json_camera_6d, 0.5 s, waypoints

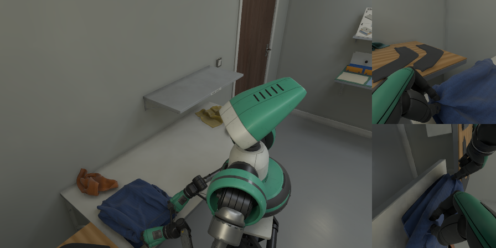R -73 438 1374, -49 40 77, -54 56 -63, 0, tips 9 43 122, 17 55 124, 6 45 63, -10 43 56, -22 42 51. L -199 523 1241, -49 42 76, 83 -5 56, 0, tips 11 -35 124, 17 -50 125, 7 -45 63, -10 -43 56, -22 -41 51. Base. Camera 1170, -2 -85 -53
{"right": {"position": [-0.073, 0.438, 1.374], "rotation": [0.689, 0.723, 0.059, -0.536, 0.562, -0.631], "gripper": 0.000, "thumb": [0.009, 0.043, 0.122], "index": [0.017, 0.055, 0.124], "middle": [0.006, 0.045, 0.063], "ring": [-0.010, 0.043, 0.056], "little": [-0.022, 0.042, 0.051]}, "left": {"position": [-0.199, 0.523, 1.241], "rotation": [-0.272, -0.908, 0.319, 0.826, -0.050, 0.562], "gripper": 0.000, "thumb": [0.011, -0.035, 0.124], "index": [0.017, -0.050, 0.125], "middle": [0.007, -0.045, 0.063], "ring": [-0.010, -0.043, 0.056], "little": [-0.022, -0.041, 0.051]}, "base": [0.000, 0.000, 0.000]}

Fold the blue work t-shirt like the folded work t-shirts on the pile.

{"right": {"position": [-0.066, 0.458, 1.380], "rotation": [0.690, 0.722, 0.059, -0.535, 0.562, -0.630], "gripper": 0.000, "thumb": [0.017, 0.062, 0.114], "index": [0.021, 0.035, 0.115], "middle": [0.006, 0.044, 0.063], "ring": [-0.010, 0.043, 0.056], "little": [-0.021, 0.041, 0.051]}, "left": {"position": [-0.193, 0.542, 1.247], "rotation": [-0.272, -0.908, 0.320, 0.826, -0.049, 0.562], "gripper": 0.000, "thumb": [0.018, -0.062, 0.114], "index": [0.022, -0.025, 0.112], "middle": [0.007, -0.045, 0.063], "ring": [-0.010, -0.043, 0.056], "little": [-0.021, -0.041, 0.052]}, "base": [0.000, 0.000, 0.000]}
